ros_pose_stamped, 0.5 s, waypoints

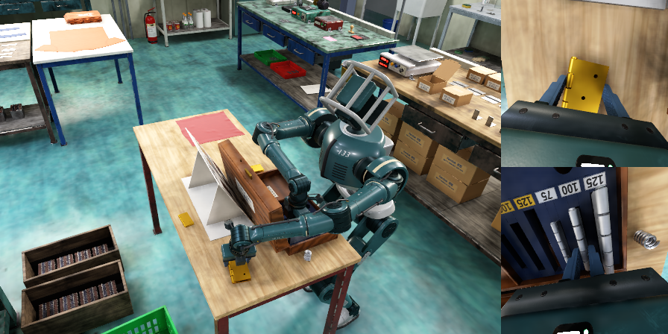R 361 132 53, -1 0 -100, 0 100 0, 16. L 613 163 19, -7 -34 -94, -98 20 0, 67. Base. Camera 965 970 1066, -36 -73 -58, -90 43 2
right_pose: {position: {x: 0.3605, y: 0.1317, z: 0.0528}, orientation: {x: 0.000, y: -1.000, z: 0.002, w: 0.003}}
right_gripper: {position: 0.0157}
left_pose: {position: {x: 0.6129, y: 0.1627, z: 0.0194}, orientation: {x: 0.622, y: -0.763, z: 0.109, w: 0.137}}
left_gripper: {position: 0.0667}
base: {forward: 0.0000, left: 0.0000, turn_left: 0.000}

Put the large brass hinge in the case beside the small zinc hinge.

right_pose: {position: {x: 0.3651, y: 0.1531, z: 0.1268}, orientation: {x: 0.000, y: -0.995, z: -0.103, w: 0.002}}
right_gripper: {position: 0.0378}
left_pose: {position: {x: 0.5896, y: 0.2436, z: 0.0913}, orientation: {x: 0.561, y: -0.804, z: 0.128, w: 0.149}}
left_gripper: {position: 0.0567}
base: {forward: -0.0001, left: 0.0000, turn_left: 0.000}
